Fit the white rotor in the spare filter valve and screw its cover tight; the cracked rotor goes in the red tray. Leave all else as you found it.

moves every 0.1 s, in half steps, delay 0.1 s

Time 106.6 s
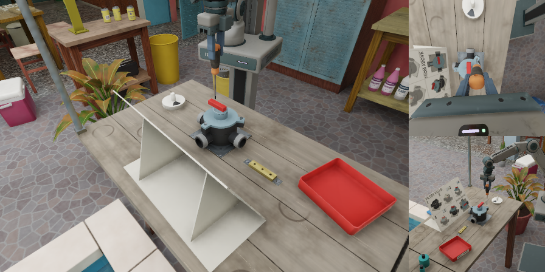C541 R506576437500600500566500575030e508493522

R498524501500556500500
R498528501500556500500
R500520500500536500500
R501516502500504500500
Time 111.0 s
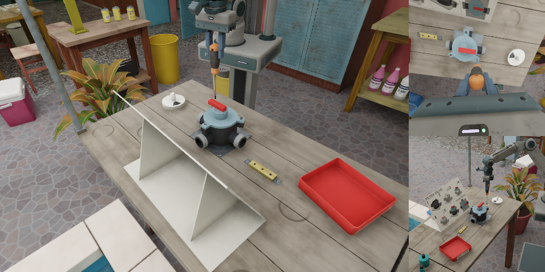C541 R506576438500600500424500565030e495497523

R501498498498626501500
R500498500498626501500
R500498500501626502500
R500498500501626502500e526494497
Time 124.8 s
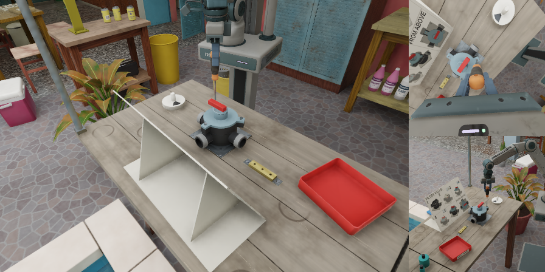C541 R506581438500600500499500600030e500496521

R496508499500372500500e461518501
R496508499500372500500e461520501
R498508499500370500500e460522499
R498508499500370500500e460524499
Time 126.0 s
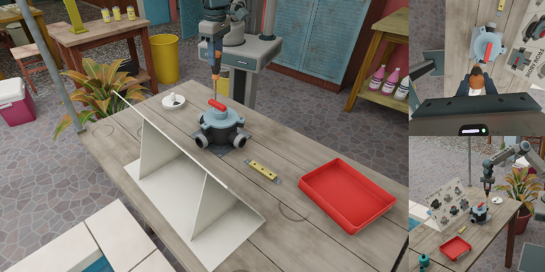C541 R505581437499600501467500406030e476512519

R499506498499372498500
R499506498499374498500e469542492
R499502498499386498500
R499490498499442498500
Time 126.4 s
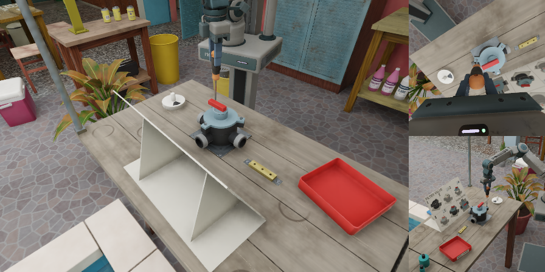C541 R505581437499600500552501415030e471520518

R500474500498508499500
R501464502498570501500e517468510
R499466502500606500500e526460511
R498480501500624500500e530460510
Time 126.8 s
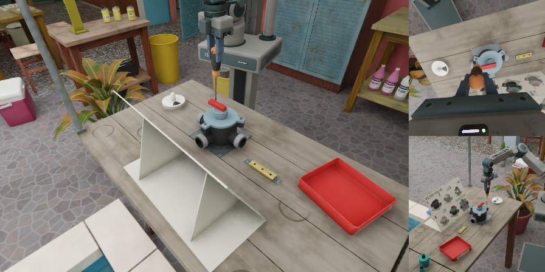C541 R505577437500600500538500408030e473515519

R500492500500626500500e532462510
R501498504500626500500e533464507
R501500502500626500500
R501500502500628500500
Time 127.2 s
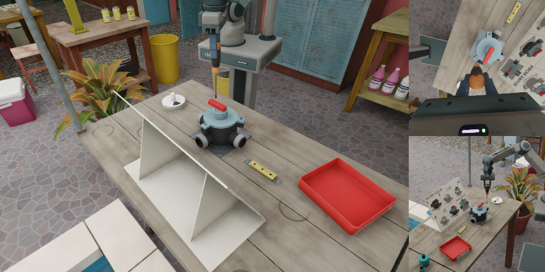C541 R505575437500600500453500412030e480508521

R501498502500628500500e535470505
R501498502500628500500
R500498500500626500500
R500498500500626500500e536476502
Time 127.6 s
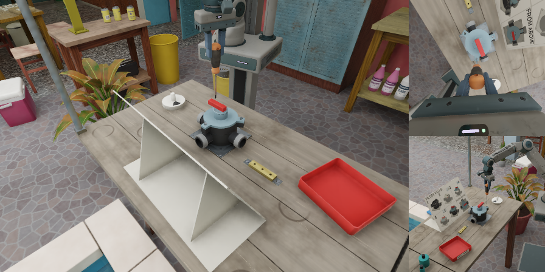C541 R505575437500600500404500471030e485503522

R502498501500626500500
R501500502500626500500
R500500500500616500500
R502498499500576500500e518492499
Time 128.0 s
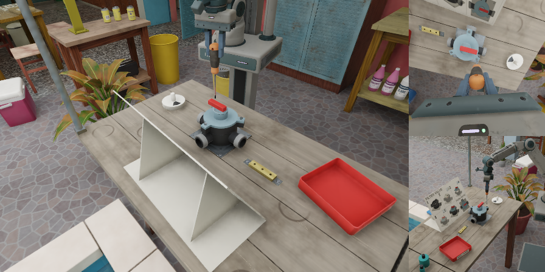C541 R505575438500600500424500565030e495497523

R500498500500534500500
hold
hold
hold
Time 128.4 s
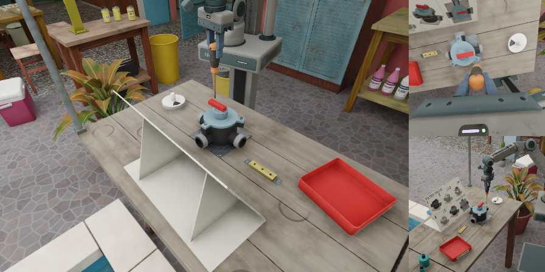C541 R506575437500600500442500581030e496497523

hold
R501512502500516500500
R503524503500530500500
R503526503500530500500
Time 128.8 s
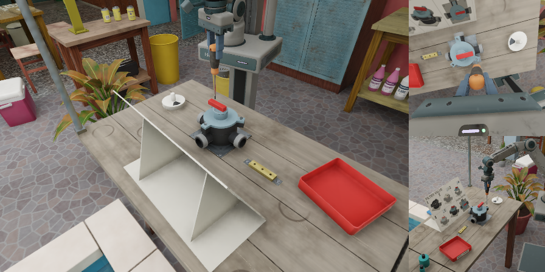C541 R506578438500600500450500587030e496497522

R501520502500518500500
R501518502500496500500
R500516500500472500500
R500510500500448500500
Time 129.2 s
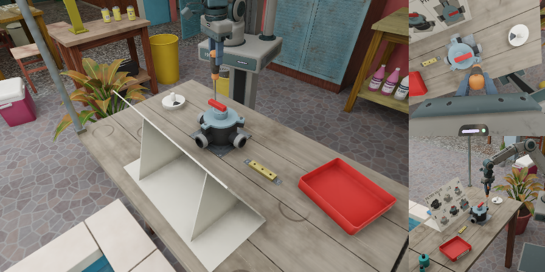C541 R506581438500600500450500586030e496497522

R498508501500428500500e472514497
R498508501499404498500e462520498
R498508499501384498500e458524497
R498508499501374498500e458526497
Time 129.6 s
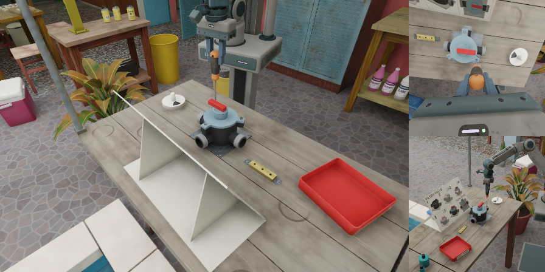C541 R506581438499600500409500540030e490500522

R499508498499372498500e458528497
R499508498499372498500e458532497
R499508498499372498500e457534495
R499506496501370498500e457536493
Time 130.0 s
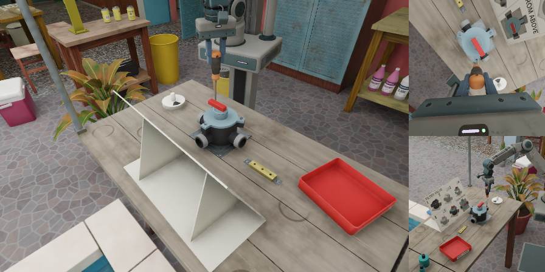C541 R506581438499600500411499454030e483506521

R499506498501370498500
R499506498499372498500
R500506500499372498500e461542494
R501506498501372498500
